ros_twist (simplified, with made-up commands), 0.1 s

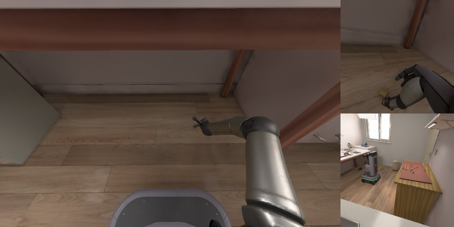R 643 -200 82, 41 40 -82, 69 -73 -1, 32, tips 13 7 105, 13 68 105, 5 37 62, -8 34 55. Base. Head 0 48. Camera 130 -1 756, 67 0 -74, 0 -100 0

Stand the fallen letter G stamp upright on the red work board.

twist: {linear: {x: 0.009, y: -0.005, z: -0.034}, angular: {x: 0.00, y: 0.00, z: 0.00}}
gripper: {position: 0.033}
thumb: {thumb_x: 0.000, thumb_y: 0.000, thumb_z: 0.000}
index: {index_x: 0.000, index_y: 0.000, index_z: 0.000}
middle: {middle_x: 0.000, middle_y: 0.000, middle_z: 0.000}
ring: {ring_x: 0.000, ring_y: 0.000, ring_z: 0.000}
cmd_vel: {linear: {x: 0.000, y: 0.000}, angular: {z: 0.00}}
head: {pan: 0.00, tilt: 0.00}
